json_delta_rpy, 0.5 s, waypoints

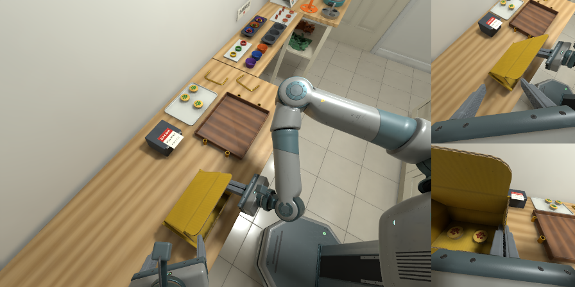R 636 -53 102, 86 -17 -48, -20 -98 0, 2. L 669 195 264, 20 -42 -89, -84 -53 6, 95. Base. Camera 595 195 810, 14 -49 -86, -94 -34 4

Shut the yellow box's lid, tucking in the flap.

{"right": {"position": {"x": 1.0, "y": -0.9, "z": -0.9}, "rotation": {"roll": 0.0, "pitch": 0.3, "yaw": -0.1}}, "left": {"position": {"x": 32.5, "y": -126.0, "z": -6.4}, "rotation": {"roll": -9.6, "pitch": 4.1, "yaw": -38.6}}, "base": {"forward": 0.1, "left": 0.2, "turn_left": 0.0}}
